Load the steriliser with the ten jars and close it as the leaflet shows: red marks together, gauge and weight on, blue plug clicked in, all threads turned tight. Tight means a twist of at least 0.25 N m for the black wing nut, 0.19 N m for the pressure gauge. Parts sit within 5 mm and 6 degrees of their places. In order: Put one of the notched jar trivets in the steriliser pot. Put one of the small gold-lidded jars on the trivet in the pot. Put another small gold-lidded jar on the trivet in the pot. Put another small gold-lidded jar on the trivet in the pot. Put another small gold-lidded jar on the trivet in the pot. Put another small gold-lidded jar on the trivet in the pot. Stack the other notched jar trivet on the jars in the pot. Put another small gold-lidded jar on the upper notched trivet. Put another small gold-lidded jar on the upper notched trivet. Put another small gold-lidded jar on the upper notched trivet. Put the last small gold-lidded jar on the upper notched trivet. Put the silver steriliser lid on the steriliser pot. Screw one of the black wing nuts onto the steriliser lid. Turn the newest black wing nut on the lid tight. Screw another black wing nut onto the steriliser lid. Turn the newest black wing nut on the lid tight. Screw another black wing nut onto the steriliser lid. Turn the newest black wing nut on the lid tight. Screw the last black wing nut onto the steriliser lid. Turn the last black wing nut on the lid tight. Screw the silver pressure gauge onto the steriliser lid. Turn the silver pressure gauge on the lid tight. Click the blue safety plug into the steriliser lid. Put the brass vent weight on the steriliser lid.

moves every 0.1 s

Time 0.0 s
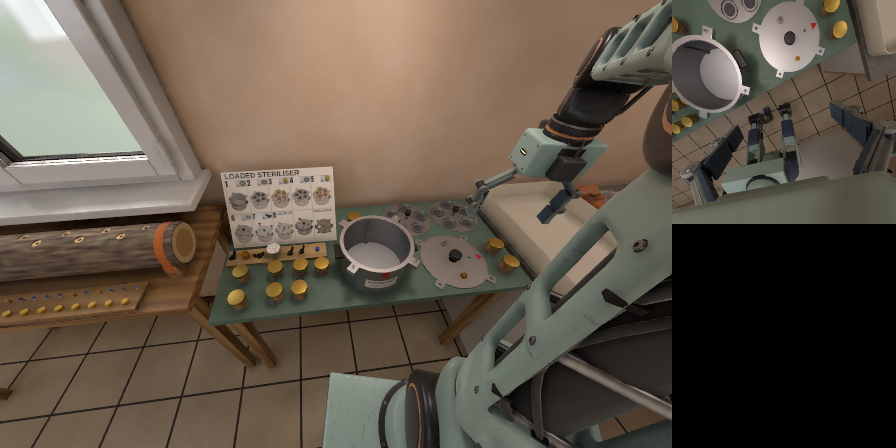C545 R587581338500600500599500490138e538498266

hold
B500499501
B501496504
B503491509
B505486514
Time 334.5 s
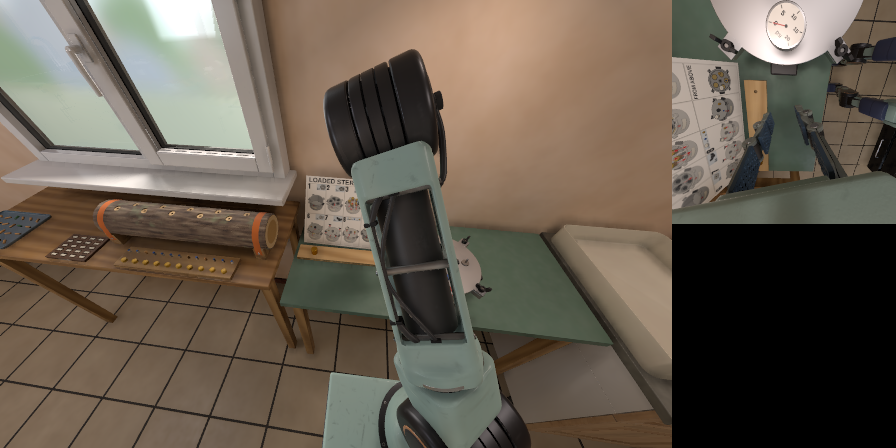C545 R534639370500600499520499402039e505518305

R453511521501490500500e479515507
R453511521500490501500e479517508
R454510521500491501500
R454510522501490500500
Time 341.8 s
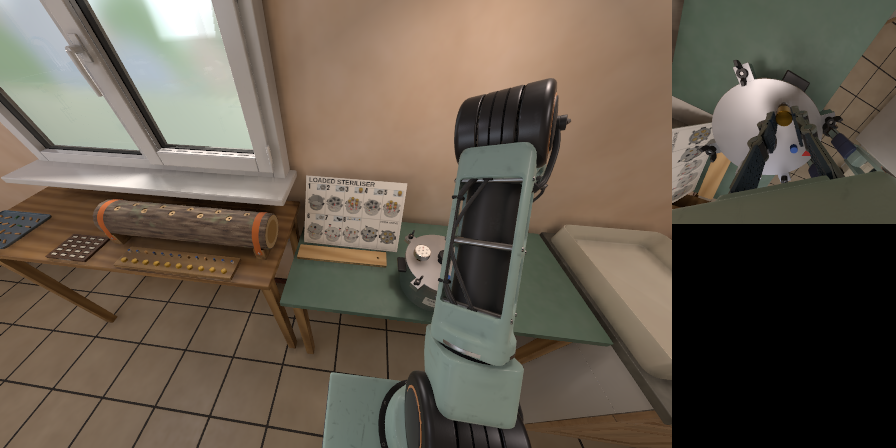C545 R606641361500600499561499421027e545524317

hold
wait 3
R500504500
R500508500
R500510500
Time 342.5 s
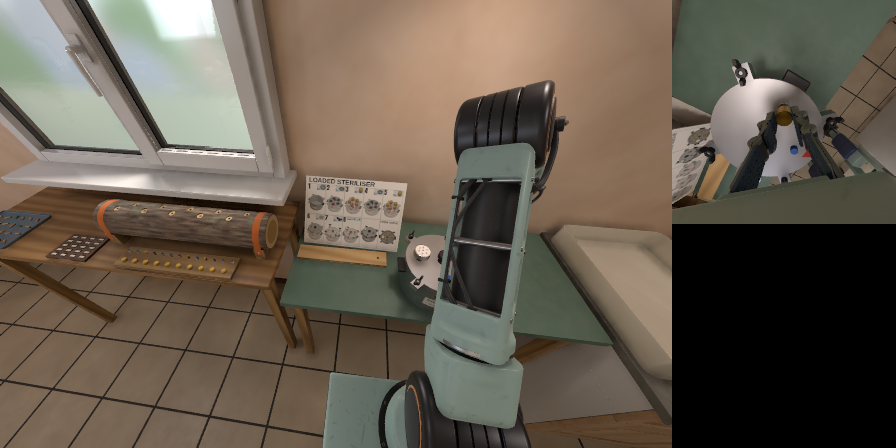C545 R606643361500600499561499421027e546525318

R500510500
R500509500
R500508500
R500505500
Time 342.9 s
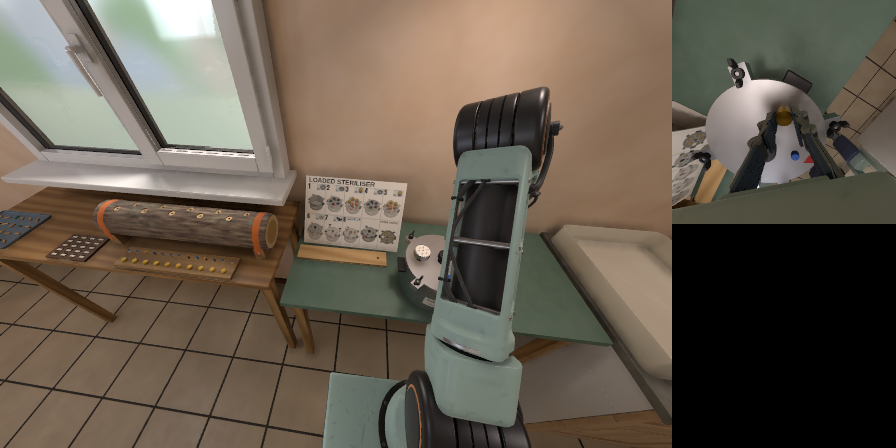C545 R606647361500600499561499421027e547527319

hold
hold
R500501500500500500512
hold
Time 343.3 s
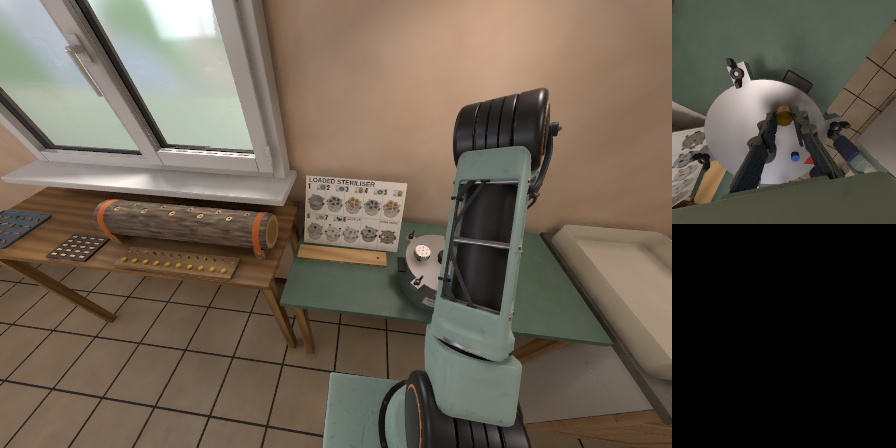C545 R606647361500600499561499421030e547527319

hold
hold
hold
hold
R500489500
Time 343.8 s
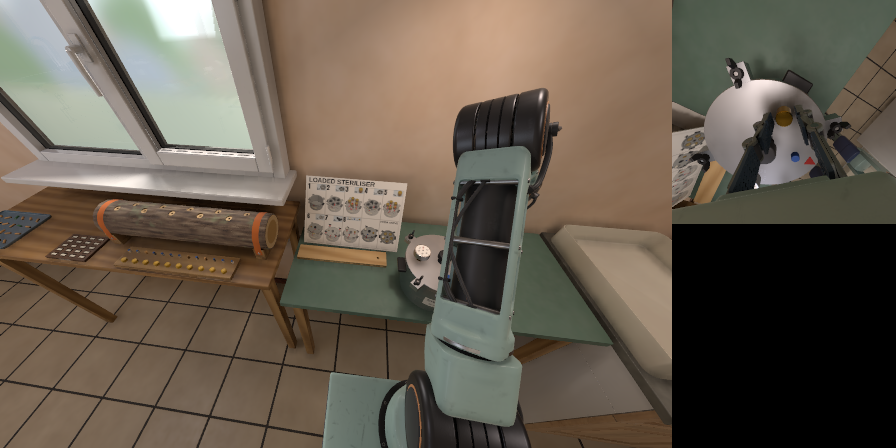C545 R606647361500600499561499421039e547527319

R500478500
R501467499
R499460498500500500540
R494457492500500500540
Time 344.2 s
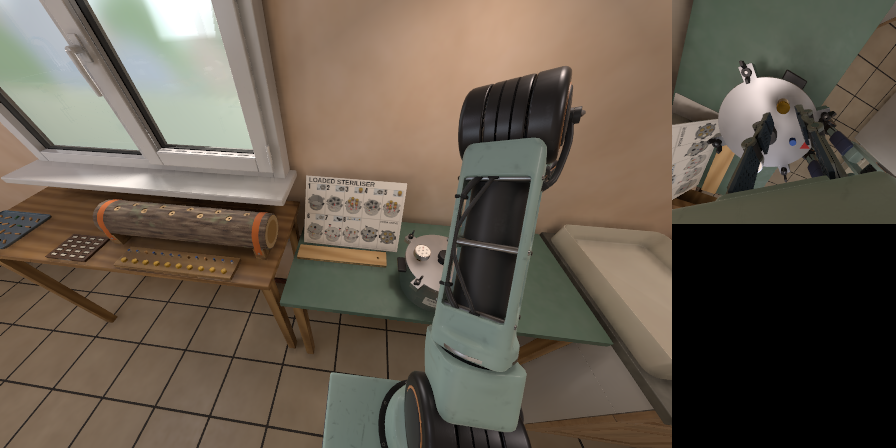C545 R605632360501600500561499421045e544521314

R488459483500500500540
R482467474499500500540
R479477470499500501537e483478470
R483486476
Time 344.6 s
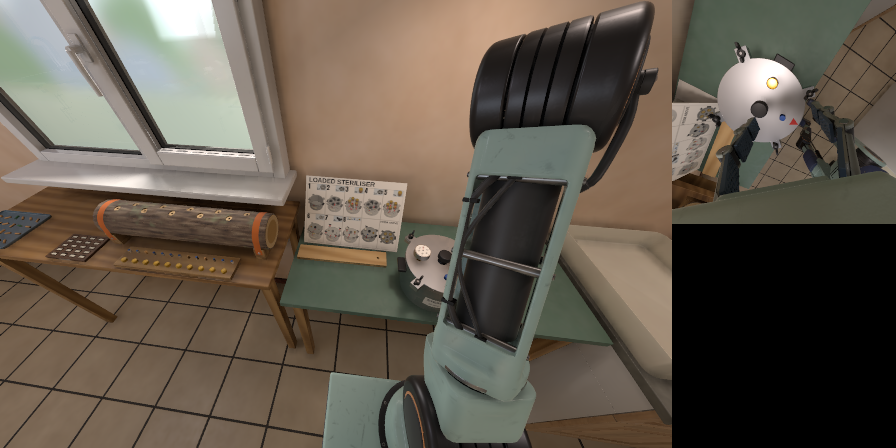C545 R598618349500600500561500421098e538510300

R490493485
R496498493
hold
hold
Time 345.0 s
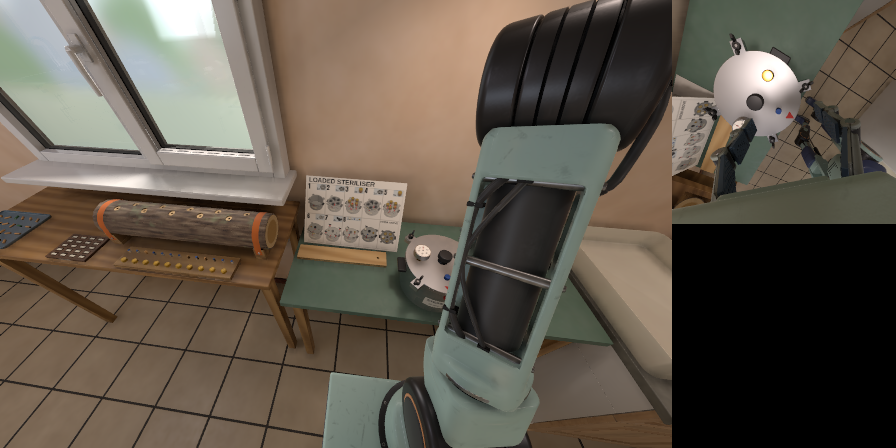C545 R596617346500600500561500421100e536507296

hold
hold
hold
hold
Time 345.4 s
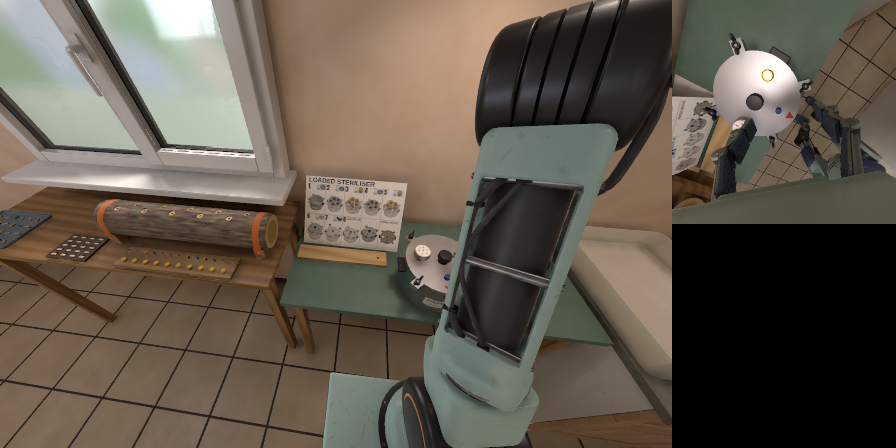C545 R596617346500600499561499421100e536508296

hold
hold
hold
hold
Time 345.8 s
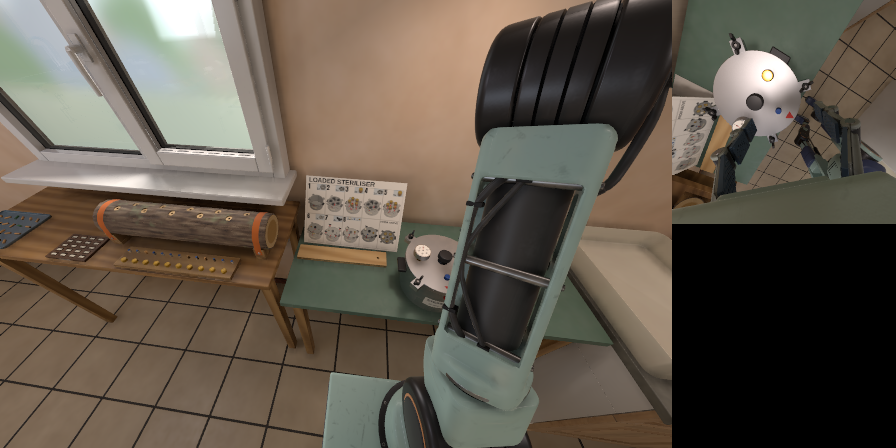C545 R596617346500600499561499421100e536508296

done
